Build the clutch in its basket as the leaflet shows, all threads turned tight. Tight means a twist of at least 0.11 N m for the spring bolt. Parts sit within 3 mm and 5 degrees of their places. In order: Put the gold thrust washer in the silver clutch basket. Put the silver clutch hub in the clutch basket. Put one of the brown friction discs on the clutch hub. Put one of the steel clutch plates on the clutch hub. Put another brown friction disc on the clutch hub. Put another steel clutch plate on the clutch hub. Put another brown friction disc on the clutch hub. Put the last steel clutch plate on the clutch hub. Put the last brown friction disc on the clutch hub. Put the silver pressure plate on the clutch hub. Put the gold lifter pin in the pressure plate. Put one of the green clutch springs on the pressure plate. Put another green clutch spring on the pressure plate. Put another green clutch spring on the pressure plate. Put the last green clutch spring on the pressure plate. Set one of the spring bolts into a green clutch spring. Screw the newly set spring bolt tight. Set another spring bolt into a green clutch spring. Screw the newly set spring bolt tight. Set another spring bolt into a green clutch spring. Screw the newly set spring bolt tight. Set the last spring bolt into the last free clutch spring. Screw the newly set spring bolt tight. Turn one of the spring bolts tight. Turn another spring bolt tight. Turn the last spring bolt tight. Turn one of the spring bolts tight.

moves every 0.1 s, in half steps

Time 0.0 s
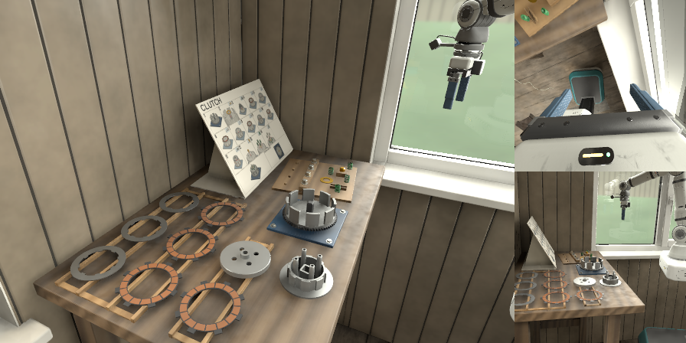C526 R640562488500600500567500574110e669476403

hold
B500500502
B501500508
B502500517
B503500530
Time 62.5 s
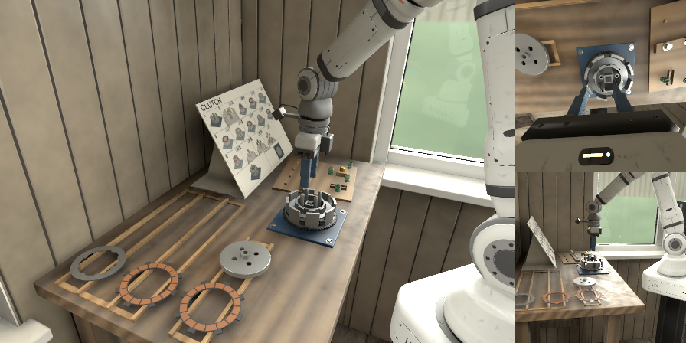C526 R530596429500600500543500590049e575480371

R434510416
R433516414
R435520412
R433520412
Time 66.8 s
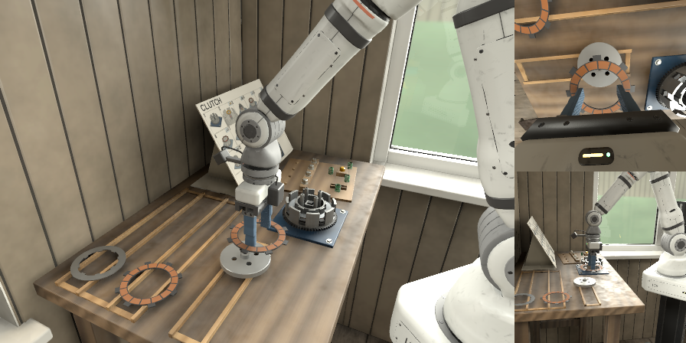C526 R501606390499600499543501590061e561481361

R567468588
R567468588
R567468586
R567468588
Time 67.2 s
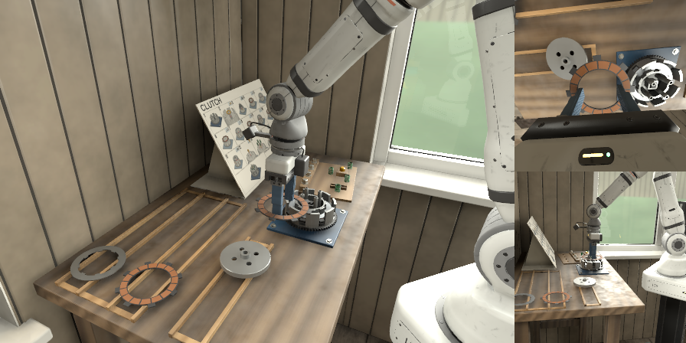C526 R516599410499600499543501590061e569479364

R565468588
R565470588
R567472588
R563484585
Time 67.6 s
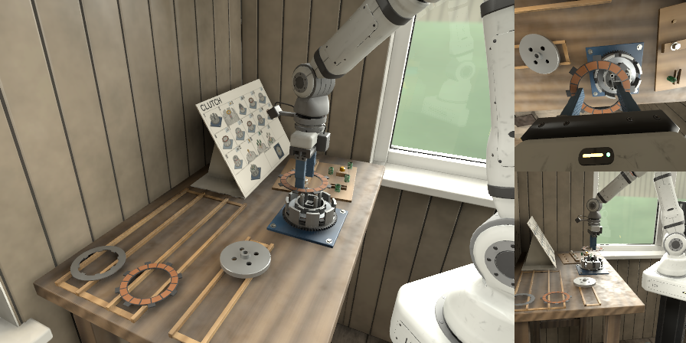C526 R530593428499600499543501590061e575479368

R547526564
R527572538
R509590516
R503578505
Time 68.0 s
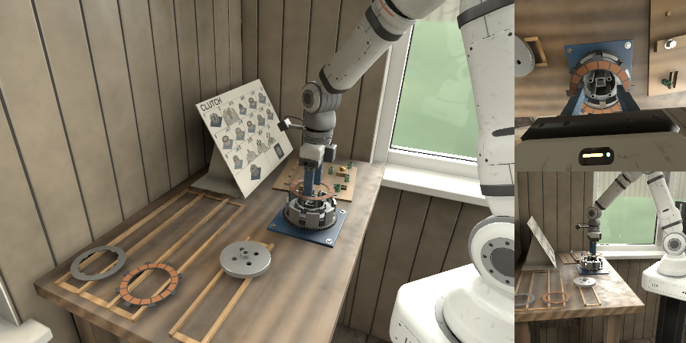C526 R535604436500600499543501590061e573482378

R500548500
R500522500
hold
hold
hold
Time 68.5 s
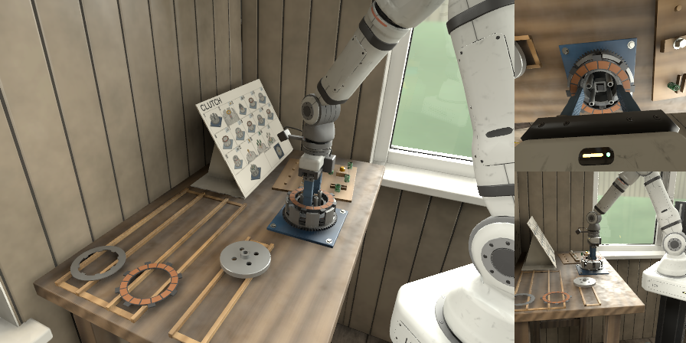C526 R535611436500600500543500590061e570484381

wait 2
R500502500
R498506502
R498510502
R500510500
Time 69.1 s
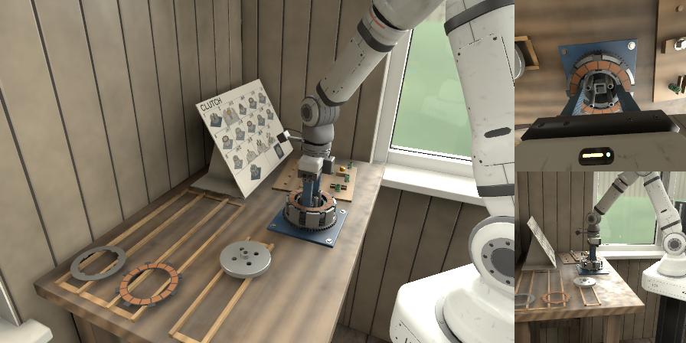C526 R535612436500600500543500590061e570485382

hold
R500502500
hold
hold
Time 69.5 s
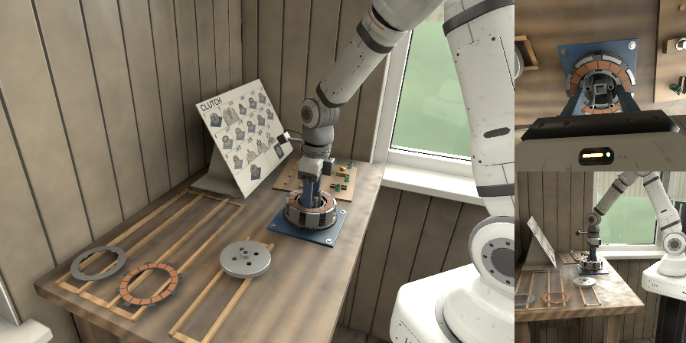C526 R535613436500600500543501590061e570485382

hold
R500498500500500498490
hold
R500500500
hold
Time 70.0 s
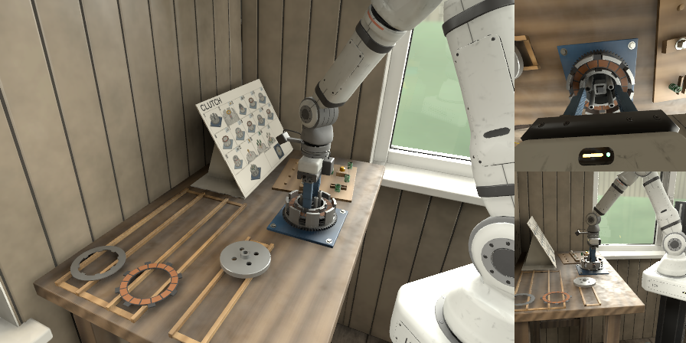C526 R535612436501600500543500590054e569485382

hold
hold
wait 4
R500470500
R496440497
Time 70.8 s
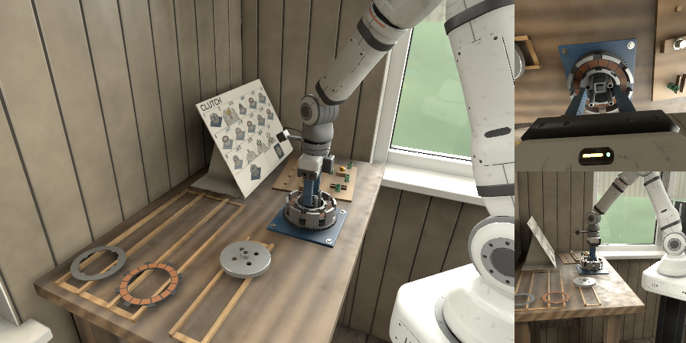C526 R535609436501600500543500590051e570485382

R481416492
R460418484
R430450474
R405488466
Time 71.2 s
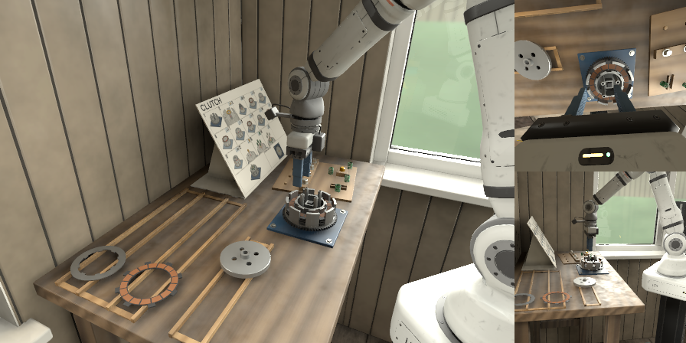C526 R525596432501600500543500590051e572481373

R389512461
R385516460
R388514458500500502500
R387514460
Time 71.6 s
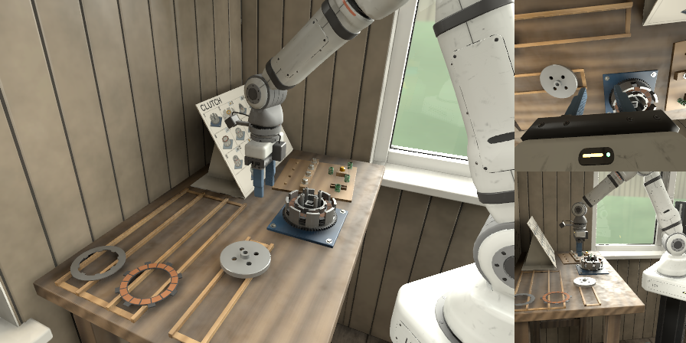C526 R502599423501600500543500590051e561485374

R387516460
R387516460500500502497
R389514461
R389514461
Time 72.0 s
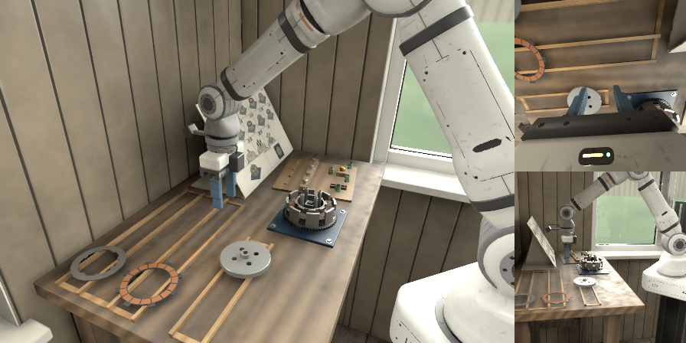C526 R479602415501600500543500590048e547491374

R389514461
R388514458
R387514460
R387514460
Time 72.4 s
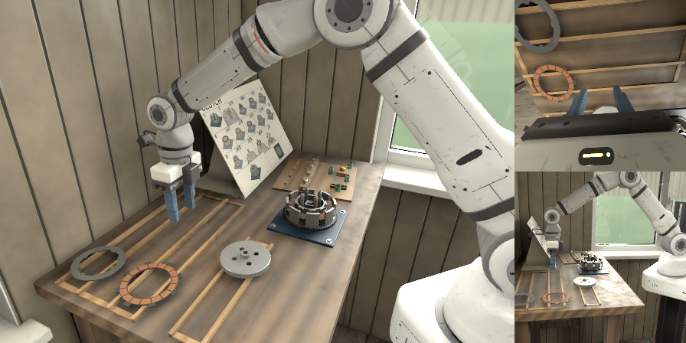C526 R456605406501600500543500590048e533500373

R389514461
R390514459
R388514458
R387516460500500500497
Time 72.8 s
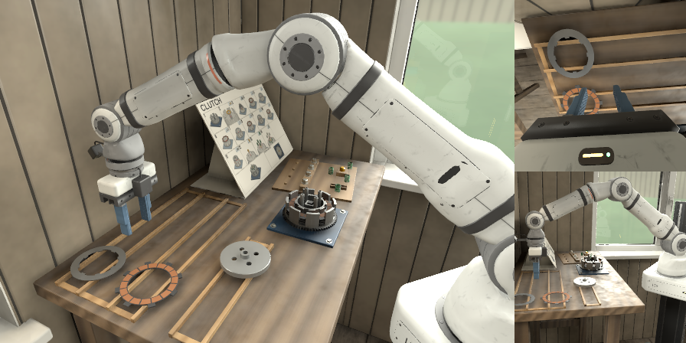C526 R436607399501600500543500590048e518514370

R389522463
R399532465
R430550474
R463562489
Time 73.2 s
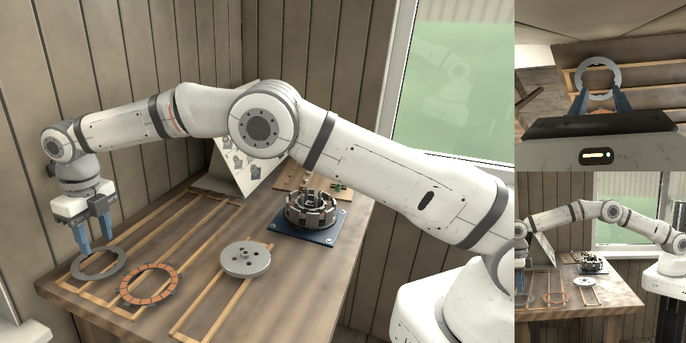C526 R417614391501600500543499590045e505536368

R488546498
R498522502
hold
hold
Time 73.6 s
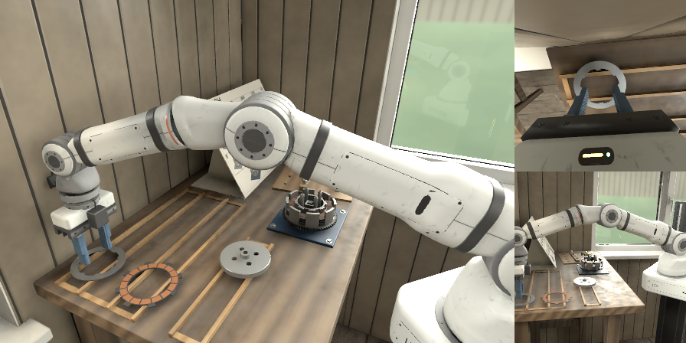C526 R415621391501600500543500590045e503541368

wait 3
R500500500
hold
R500510498
R503522496
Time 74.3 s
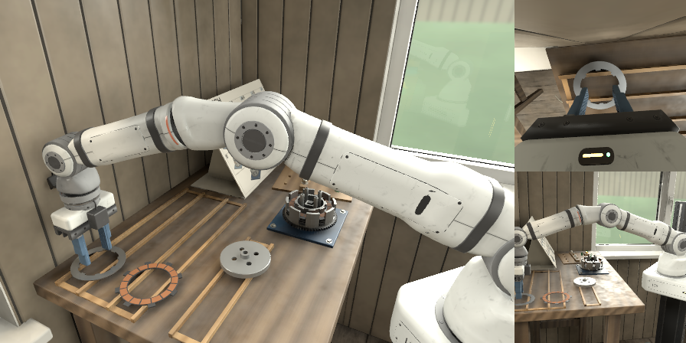C526 R415622391501600500543500590045e503541368

R502528498500500502500
R502522500500500502514
R502512500
hold
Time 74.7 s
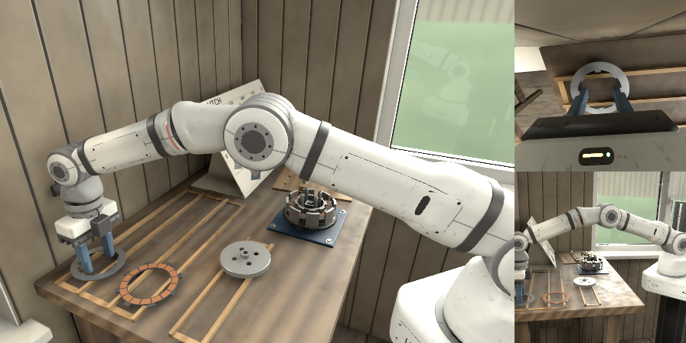C526 R416626391500600500543500590046e503541368

hold
hold
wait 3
R504472501
R515448505
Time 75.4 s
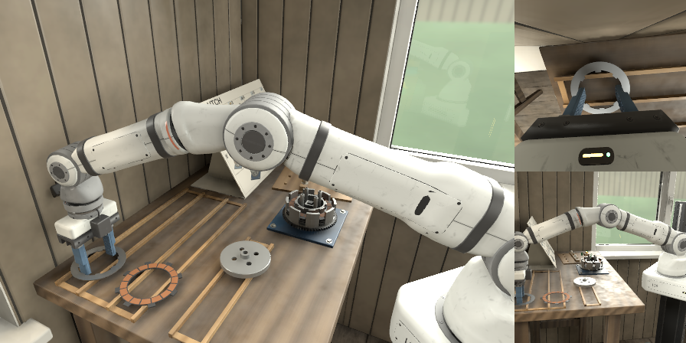C526 R416625390500600500543500590056e503541368

R546436517
R576448529
R597460535
R605470538
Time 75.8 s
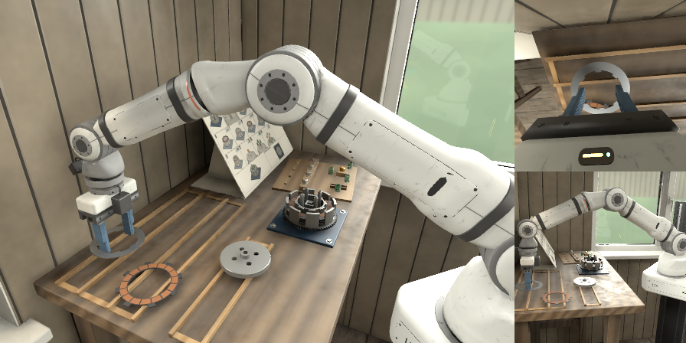C526 R429614396500600500543500590056e513522370

R607474539
R607474539
R605474536
R605474538
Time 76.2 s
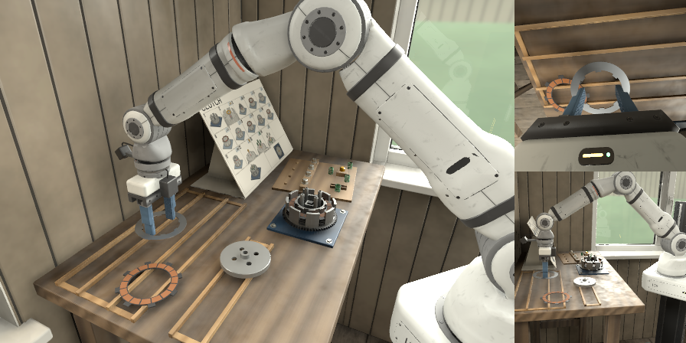C526 R448610403499600500543501590056e527506372

R605476538
R605476538
R605476538
R605474538
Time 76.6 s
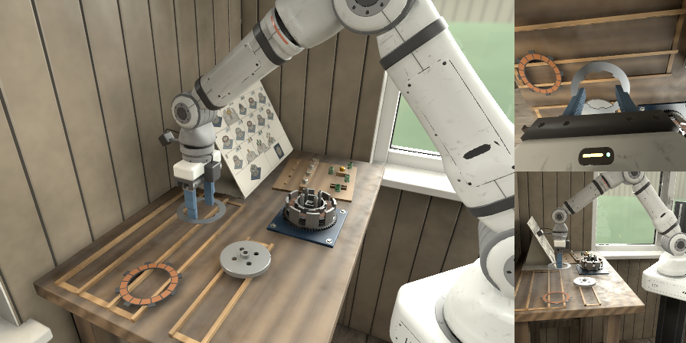C526 R472604412499600500543501590056e541495374

R605474538
R605474538
R605476538
R605476538
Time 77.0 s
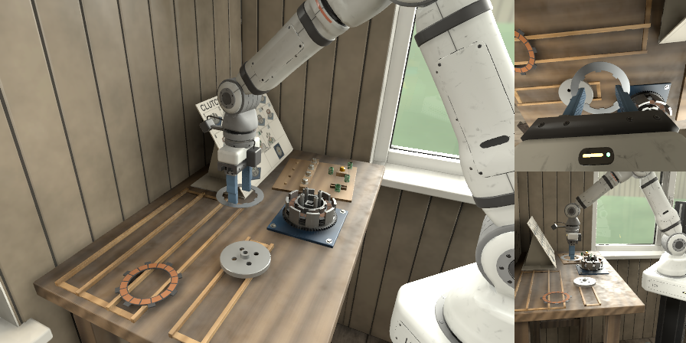C526 R493599420499600500543501590056e555487374

R605476538
R605474538
R605474538
R603476538
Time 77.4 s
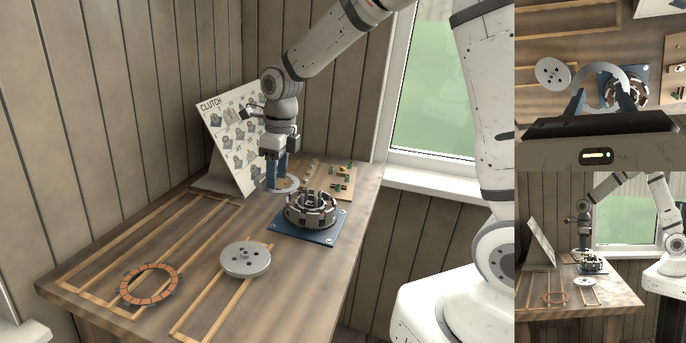C526 R514594428499600500543501590056e568482372

R603484538
R597498537
R568538527
R536578515
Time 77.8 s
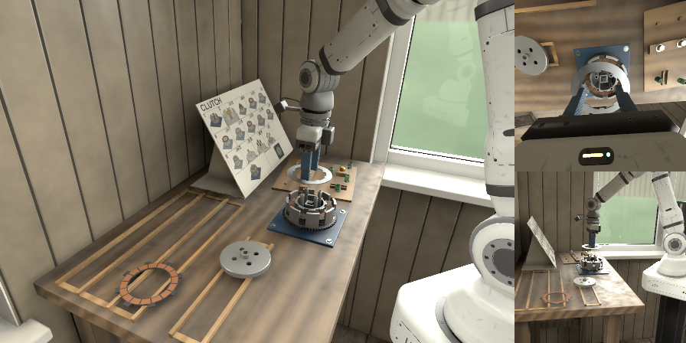C526 R533594435499600500543501590056e575480373

R511594506
R502580502
R500548498502500498500
R498522500
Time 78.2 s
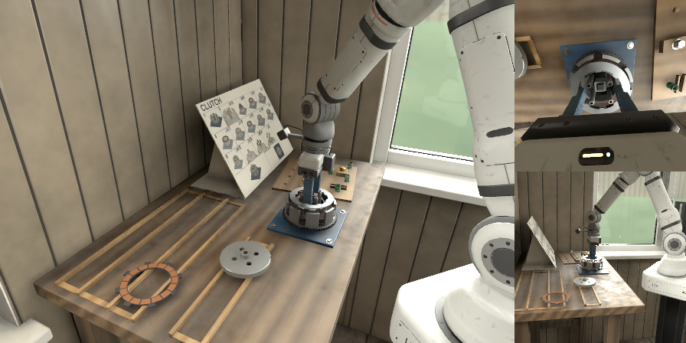C526 R535611436500600500543500590056e570484381

hold
R500500500
hold
hold
hold
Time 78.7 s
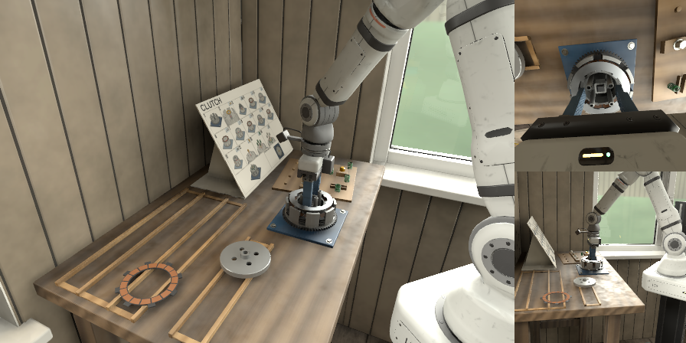C526 R534611436500600500543500590056e570485382

R500504500
R500508500
hold
R500502500
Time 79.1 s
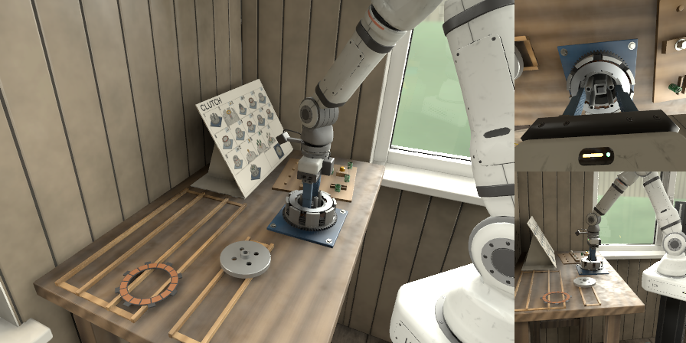C526 R534612436500600500543500590056e569485382

hold
hold
R500498500
hold
hold
R500500500
R500502500
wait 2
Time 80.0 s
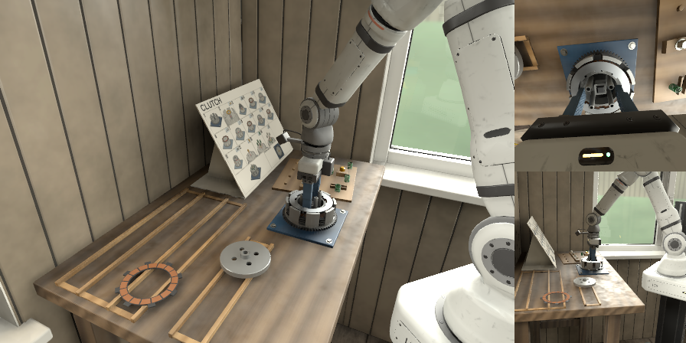C526 R534613436500600500543500590056e569485382

hold
R500496500
hold
hold
R500502500498500502500
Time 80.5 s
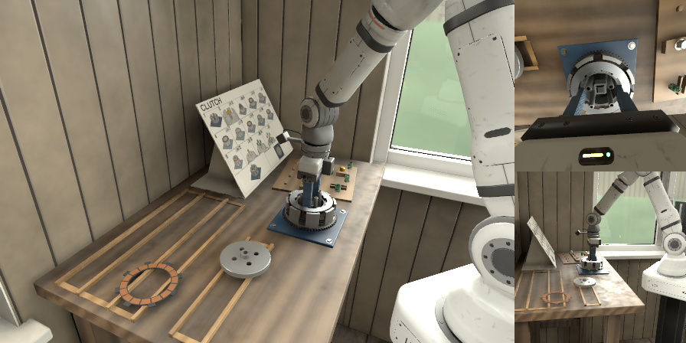C526 R534612436500600500543500590056e570485382

hold
R500500502500500500500
hold
hold
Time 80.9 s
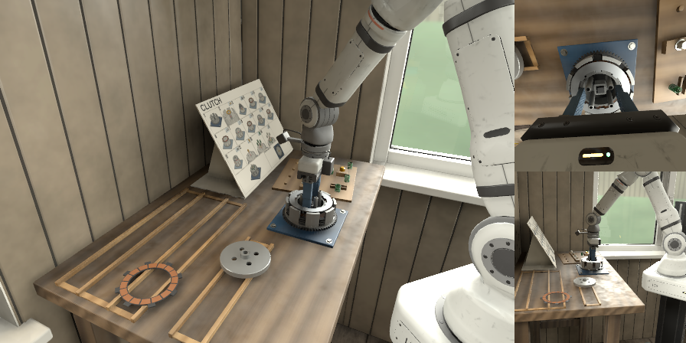C526 R534612436500600500543500590056e569485382

hold
R500500500500500500490
hold
hold
hold
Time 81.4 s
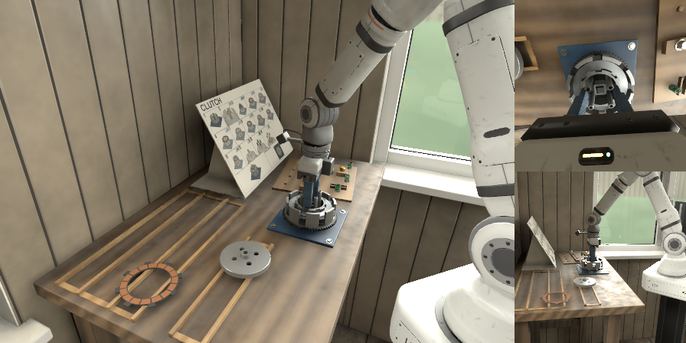C526 R534613436500600500543500590046e569485382

hold
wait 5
R500474498
R498444498
R491416492
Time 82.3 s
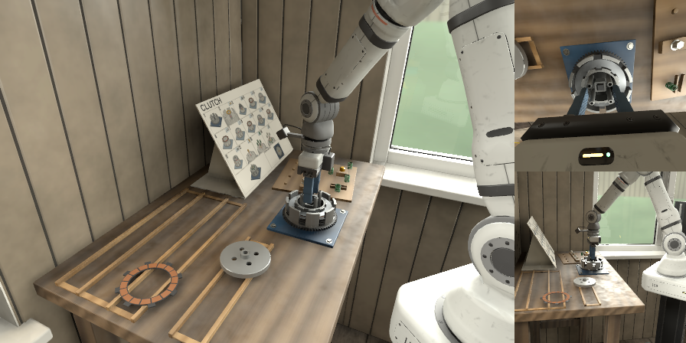C526 R534607436500600500543500590046e571483379

R478412486500500500503
R451442468
R424480449
R410508438
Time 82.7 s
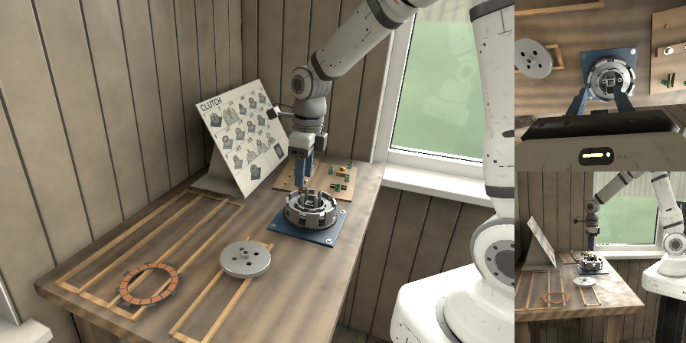C526 R525595430500600500543500590049e572480371

R406516437
R408518438
R406518437
R406518437
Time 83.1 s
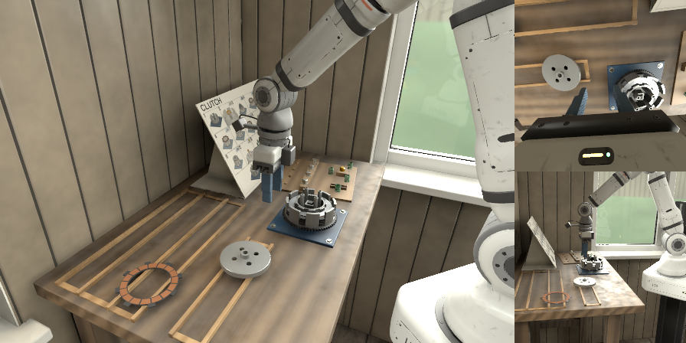C526 R509598418500600500543500590049e563482369

R408516438
R408516438
R408516438
R408516438
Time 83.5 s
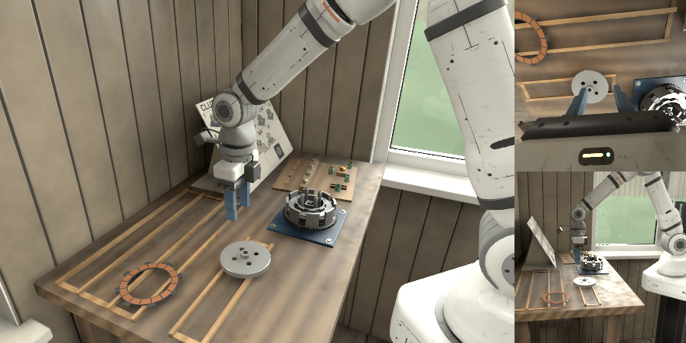C526 R488602403501600500543499590049e552486367

R408516438
R408516438
R406516437
R406516437
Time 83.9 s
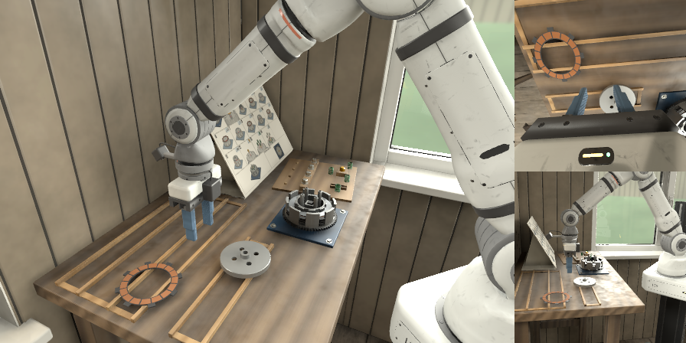C526 R469605390501600500543499590049e540492364

R408518440498498502503
R412526440
R419536446500500502500
R444552463
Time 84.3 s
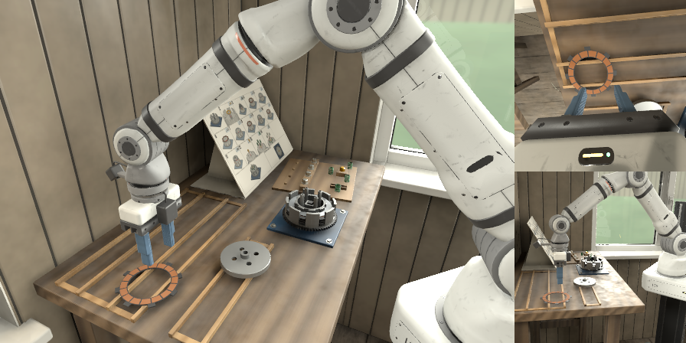C526 R453610379500600500542500591052e527501360

R471560482
R493544497
R500520498
R502504498
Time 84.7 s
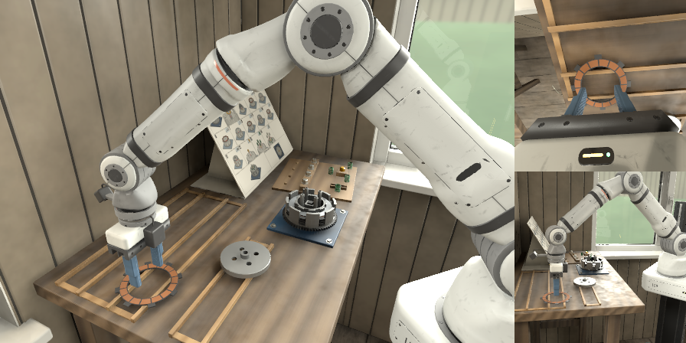C526 R447620375500600500543500591052e522506359

R502502500
hold
hold
hold
R500512502
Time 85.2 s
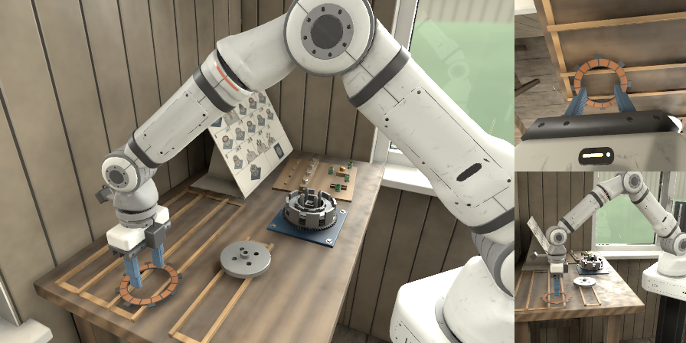C526 R447620375500600500542500591052e522506360

R500524502
R500530502
R500524500500500500512
R500514500
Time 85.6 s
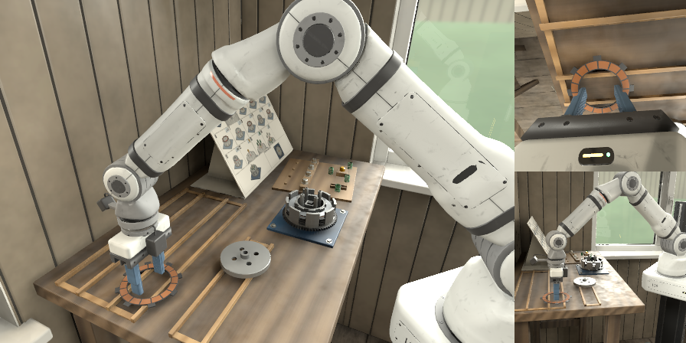C526 R447625376500600500542500591052e520509360

R500506500
hold
hold
hold
R504474503
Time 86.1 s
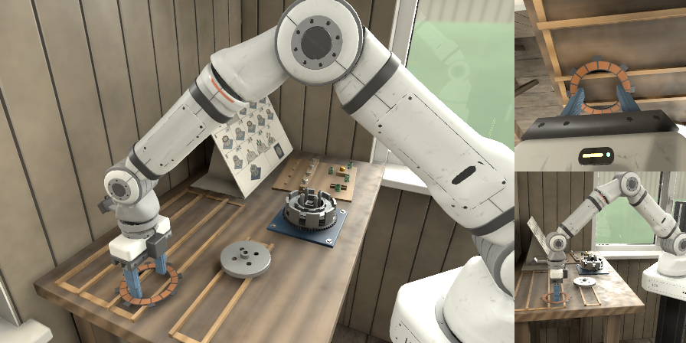C526 R447626376500600500542500591061e520509360

R513448509
R541436528
R569444546
R587458557
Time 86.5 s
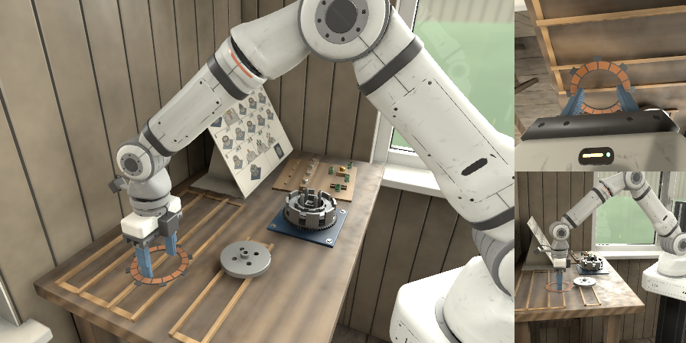C526 R455615381500600500542500591061e528501362

R592466560
R594470563
R594470563
R592472562
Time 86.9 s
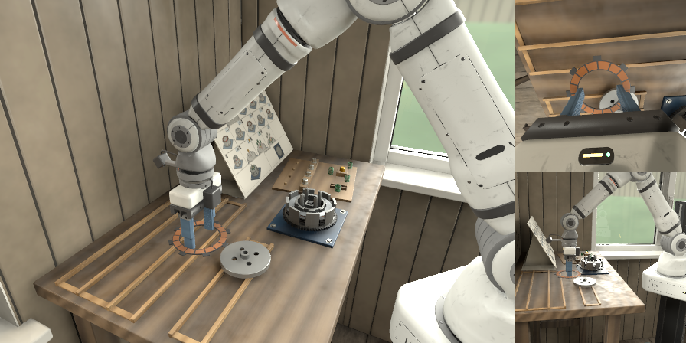C526 R473609394499600500543501591061e542492366

R592472562
R592472562
R594470563
R594470563
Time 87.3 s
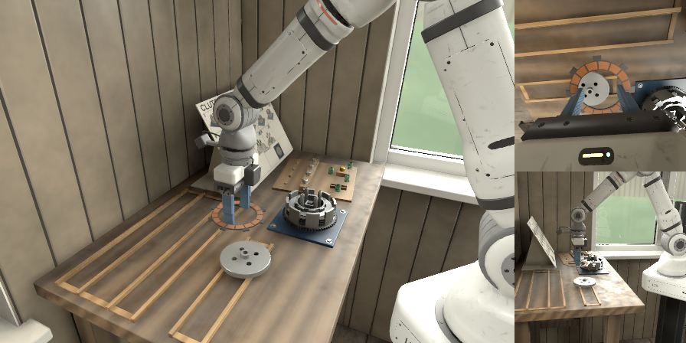C526 R492603407499600500542501591061e555485368

R594470563
R592472562
R592472562
R592472562
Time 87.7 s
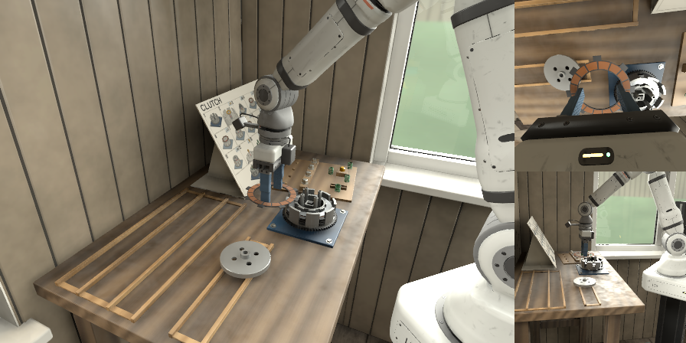C526 R511597420499600499542501591061e566481369

R592472562
R592474562
R588486561
R567530545
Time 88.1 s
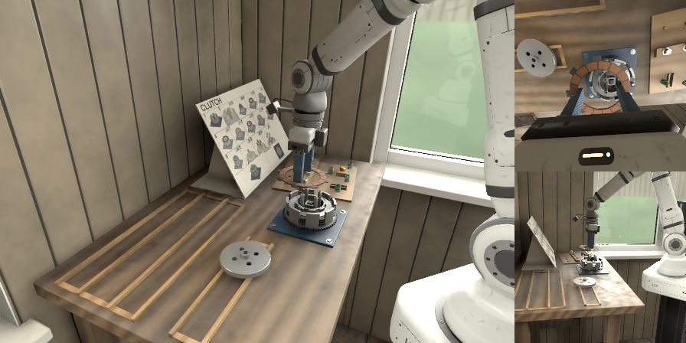C526 R530592432499600499542501591061e575479371

R538574527
R512592510
R502580502
R500548498
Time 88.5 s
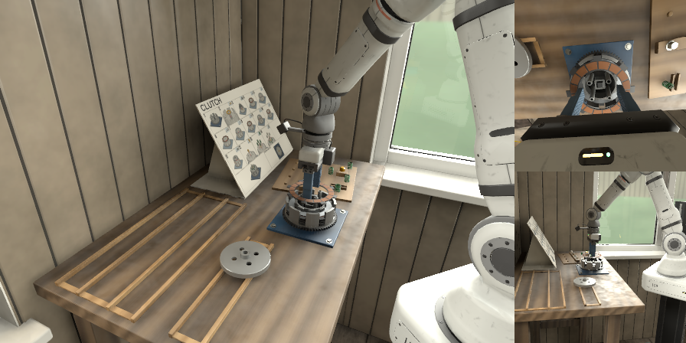C526 R534608436500600499542501591061e571484380

R500522500
hold
hold
hold
hold
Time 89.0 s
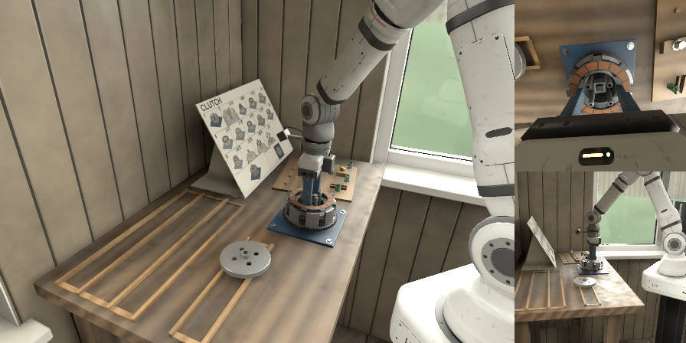C526 R535611436500600500542500591061e570485382

hold
R500502500
R500506500
R500510500
R500508500
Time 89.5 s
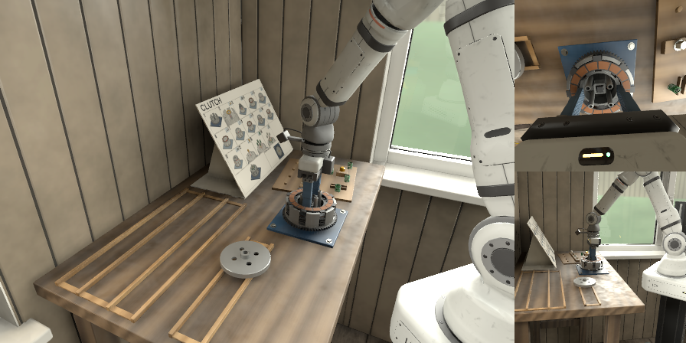C526 R535612436500600500542500591061e570485382

R500506498
hold
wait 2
R500498500500500500490
hold
